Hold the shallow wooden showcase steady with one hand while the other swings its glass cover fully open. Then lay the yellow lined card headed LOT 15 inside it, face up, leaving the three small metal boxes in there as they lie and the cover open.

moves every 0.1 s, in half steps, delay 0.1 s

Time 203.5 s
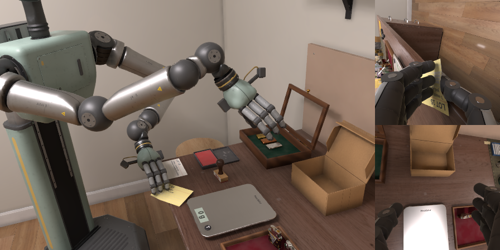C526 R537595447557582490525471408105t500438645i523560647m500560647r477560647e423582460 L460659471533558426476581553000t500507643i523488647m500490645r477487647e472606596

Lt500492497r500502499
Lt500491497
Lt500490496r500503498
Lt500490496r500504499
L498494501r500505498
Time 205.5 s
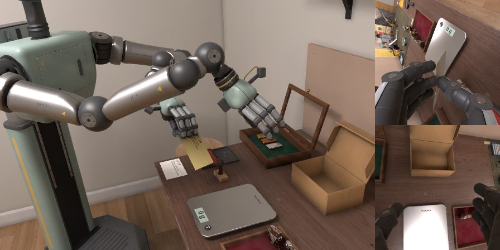C526 R537595447557582490525471408105t500438645i523560647m500560647r477560647e423582460 L489615482543559431455580540000t500508643i523488647m500494645r477488647e481584601

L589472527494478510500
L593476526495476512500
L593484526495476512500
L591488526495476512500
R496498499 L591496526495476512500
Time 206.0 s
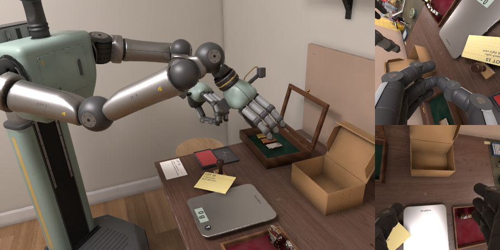C526 R537595447557582490525471408105t500438645i523560647m500560647r477560647e423582460 L514609490551560438439576524000t500507643i523488647m500495644r477488647e481579607

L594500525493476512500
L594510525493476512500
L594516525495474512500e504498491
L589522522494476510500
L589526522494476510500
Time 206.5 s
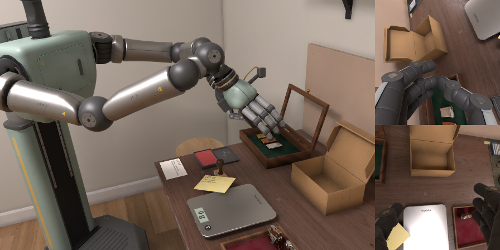C526 R537595447557582490525471408105t500438645i523560647m500560647r477560647e423582460 L541611498557563448427568504000t500507643i523488647m500494644r477488647e481578607

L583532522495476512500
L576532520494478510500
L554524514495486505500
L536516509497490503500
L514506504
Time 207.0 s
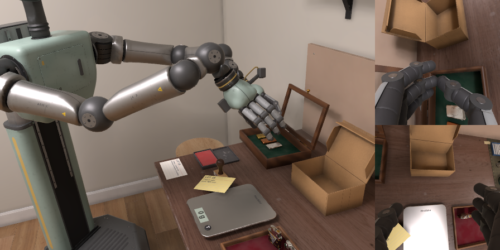C526 R537595447557582490525471408105t500438645i523560647m500560647r477560647e423582460 L561620504560566455422562487000t500507643i523488647m500494644r477488647e482580603

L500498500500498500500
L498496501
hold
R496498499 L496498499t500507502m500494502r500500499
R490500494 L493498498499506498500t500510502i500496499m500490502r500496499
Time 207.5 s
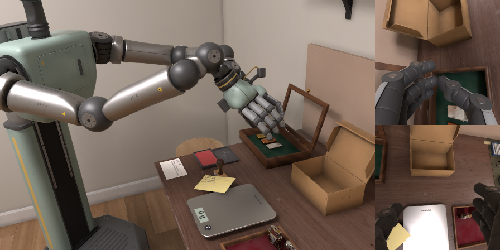C526 R537595447557582490525471408105t500438645i523560647m500560647r477560647e423582460 L562620504560566456422561485000t500508643i523488647m500494644r477488647e482581602

R480504489500502500500 L488498495501512496500t500513502i500493500m500487502r500492500
R468510482500506500500 L483498490502518493500t500513501i500490500m500487501r500489500
R459516474500506500500 L477498486502526491500i500492500
R454518471500506500500 L475498486499532490500
R453518472500508500500 L475500486499532490500e497496518
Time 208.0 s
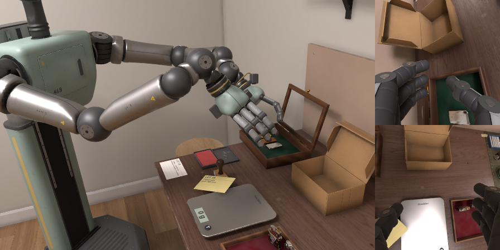C526 R531598442556582488522471407105t500438645i523560647m500560647r477560647e421589459 L559620502556564446424565499027t500523645i523479647m500478646r477478646e481581604

R450518470500508500500 L473502485501534489500
R451518468500508500500 L475502484501534489500
R451520466501508502500 L475504484501534489500
R451518468501508502500 L475504484501534489500
R452518470500508500500 L475504484501532489500
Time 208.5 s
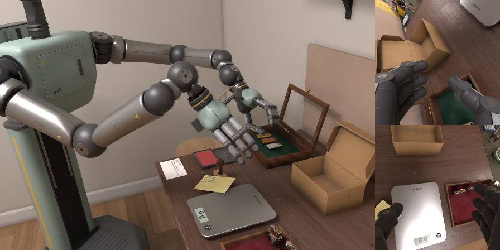C526 R518604433555582484515472405105t500438645i523560647m500560647r477560647e415602459 L552622497542559431435572523030t500524645i523477647m500477646r477477646e480581609

R452518470500506500500 L475506486501532489500
R451520468500506500500 L475508484501534489500
R452518470500508500500 L475510484501534489500
R452518470500508500500 L475510484501534489500
R452518470500508500500 L474510482501534489500
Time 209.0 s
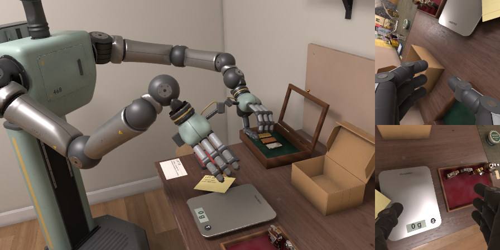C526 R506609425554582480508471405105t500438645i523560647m500560647r477560647e408612461 L546624493524557422453578542030t500524645i523477647m500477646r477477646e480581607

R451518468499508502500 L474510482501532489500
R451520468499508502500 L474512482501532489500
R454518469500508500500 L474514482501534489500
R452518470500508500500 L477516484502534491500
R451518468500508500500e484516502 L476516482501534489500
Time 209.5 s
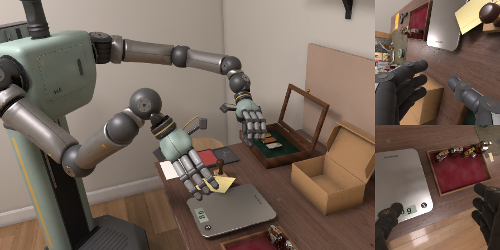C526 R493615416552582476501471404105t500438645i523560647m500560647r477560647e402620461 L539628488504556418476581554030t500524645i523477647m500477646r477477646e482580601

R451518468500508500500e484516502 L474516482501534489500
R452518470500508500500 L474516482503532489500
R452518470500508500500 L474518482503532489500
R452518470500506500500 L474520482501534489500
R451520468500508500500 L474520482501534489500
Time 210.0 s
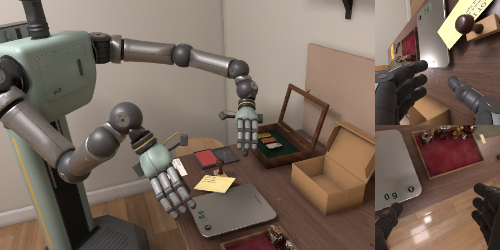C526 R481620408551582472494471404105t500438645i523560647m500560647r477560647e397625463 L533634483484559421502581559030t500524645i523477647m500477646r477477646e484576589

R456518471500508500500 L474520482502530491500
R457516473500506500500 L477520484502528491500
R467510480500504500500 L482516488502522493500
R478508488500504500500 L486508494501514496500
L491504498501508498500
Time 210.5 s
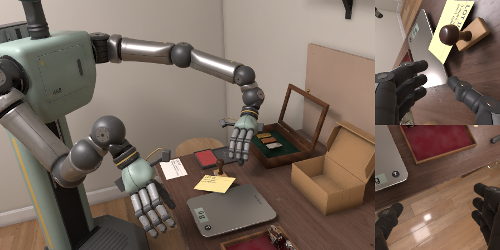C526 R471625401549582470489471405105t500438645i523560647m500560647r477560647e392629464 L528639479469561427523579557030t500524645i523477647m500477646r477477646e484572571

R496498499
L496496501500500500500
hold
hold
hold
